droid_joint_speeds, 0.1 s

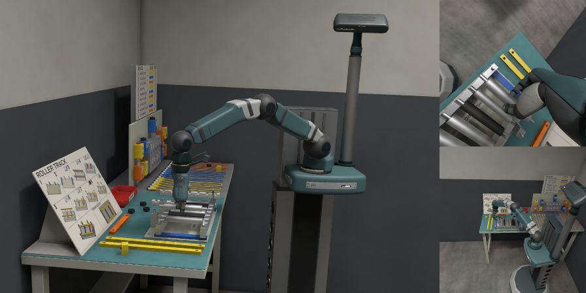R joints 60 54 60 63 -52, 348 -545 111, -58 5 -82, 81 -14 -58, 8, tips 15 31 123, 15 63 125, 6 45 63. Torso joints 645. Base. Camera 1882 -541 628, -98 7 -19, 7 100 4

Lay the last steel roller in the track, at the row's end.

[-0.01, 0.15, 0.00, -0.13, -0.09, 1.00, 0.000, 0.000, 0.000, 0.000, 0.000, 0.000, 0.000, 0.000, 0.000, 0.000, 0.000, 0.000, 0.00]
